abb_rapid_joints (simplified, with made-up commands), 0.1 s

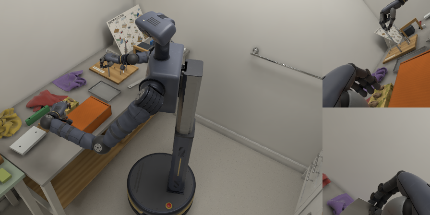R joints -21 53 -4 138 -16 -49 68, 472 -307 227, 62 -2 -78, 78 -12 62, 0, tips 15 42 123, 23 52 125, 6 54 124, -10 43 56, -22 41 51. L joints 39 19 -26 68 95 -77 -76, 578 69 152, 3 -50 -87, -4 86 -50, 44, tips 15 -17 125, 21 -76 125, 4 -76 125, -13 -77 122, -27 -79 109. Torso joints 798. Base. Camera -74 1093 1312, 7 -71 -70, -99 -14 4
T_ROB_R: MoveAbsJ [-20.7,52.9,-4.3,137.6,-16.1,-49.2,68.3], v10, fine, tool0;
T_ROB_R: g_MoveTo 0.0;
T_ROB_R: Set_thumb [14.5,41.8,123.2];
T_ROB_R: Set_index [23.4,52.3,124.9];
T_ROB_R: Set_middle [5.7,54.4,124.4];
T_ROB_R: Set_ring [-10.0,43.1,55.6];
T_ROB_R: Set_little [-21.8,41.5,50.7];
T_ROB_L: MoveAbsJ [38.6,19.4,-25.7,67.7,94.8,-76.7,-76.1], v10, fine, tool0;
T_ROB_L: g_MoveTo 44.0;
T_ROB_L: Set_thumb [14.7,-17.2,124.5];
T_ROB_L: Set_index [21.0,-76.5,125.4];
T_ROB_L: Set_middle [3.8,-76.0,125.4];
T_ROB_L: Set_ring [-12.6,-76.9,121.7];
T_ROB_L: Set_little [-27.5,-79.1,109.3];
Set_torso [798.0];
Set_base [0.0,0.0,0.0];

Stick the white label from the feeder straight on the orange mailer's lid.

T_ROB_R: MoveAbsJ [-5.0,44.9,-19.3,137.4,-16.7,-61.9,60.0], v800, fine, tool0;
T_ROB_R: Set_thumb [16.0,48.3,121.2];
T_ROB_R: Set_index [22.0,47.3,122.9];
T_ROB_R: Set_middle [5.5,51.1,122.9];
T_ROB_R: Set_ring [-10.3,42.5,55.7];
T_ROB_R: Set_little [-21.3,41.1,51.3];
T_ROB_L: MoveAbsJ [38.6,19.4,-25.7,67.5,94.9,-76.8,-76.2], v20, fine, tool0;
T_ROB_L: g_MoveTo 44.5;
T_ROB_L: Set_thumb [14.8,-16.9,124.5];
T_ROB_L: Set_index [21.1,-76.7,125.4];
T_ROB_L: Set_middle [3.7,-75.9,125.5];
T_ROB_L: Set_ring [-12.6,-77.3,121.7];
T_ROB_L: Set_little [-27.6,-79.0,109.5];
